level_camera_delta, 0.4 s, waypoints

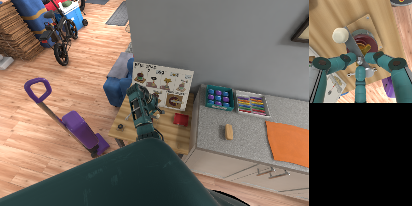R -35 737 453, -6 100 1, -95 -5 -32, 18, tips 0 -17 153, 15 9 153, -15 9 152. Base. Head 66 54. Camera 897, 0 81 59, 100 0 0

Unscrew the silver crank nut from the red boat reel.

R501500500503607506501t500500500i500500500m500500500
